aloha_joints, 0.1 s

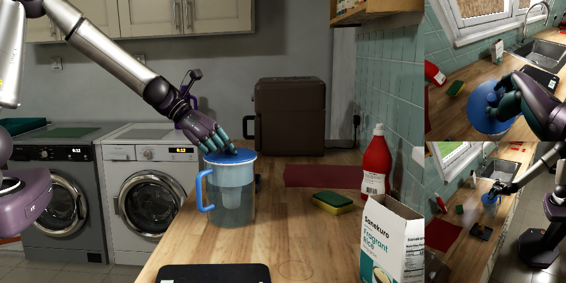R joints -17 23 -1 108 102 -37 -16, 620 43 195, 61 19 -77, 29 -96 0, 28, tips 15 17 124, 15 76 126, 6 43 73, -10 41 64, -22 40 57. Torso joints 747. Base. Camera 488 -849 438, 10 97 -24, 99 -11 -4
[-0.294, 0.406, -0.025, 1.878, 1.779, -0.638, -0.271, 0.29, 0.015, 0.017, 0.124, 0.015, 0.076, 0.126, 0.006, 0.043, 0.073, -0.010, 0.041, 0.064, -0.022, 0.040, 0.057, 0.747, 0.000, 0.000, 0.000]

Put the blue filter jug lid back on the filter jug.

[-0.289, 0.369, -0.019, 1.895, 1.803, -0.645, -0.303, 0.30, 0.015, 0.016, 0.124, 0.015, 0.076, 0.126, 0.006, 0.043, 0.073, -0.010, 0.040, 0.065, -0.021, 0.039, 0.060, 0.747, 0.000, 0.000, 0.000]
